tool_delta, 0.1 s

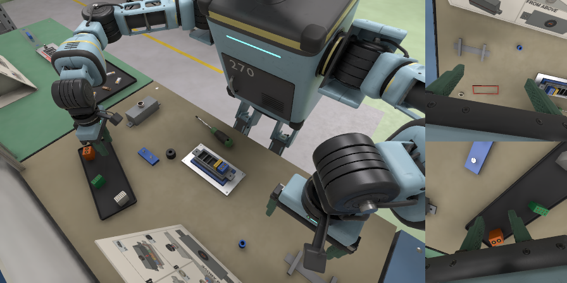R -342 568 439, 0 100 0, 6 0 -100, 44. L 158 438 135, 0 100 0, -76 0 65, 110. Base. Camera 1504, -1 78 62, 100 1 0

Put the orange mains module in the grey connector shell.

R448488514500499487500 L500500500 B500500500
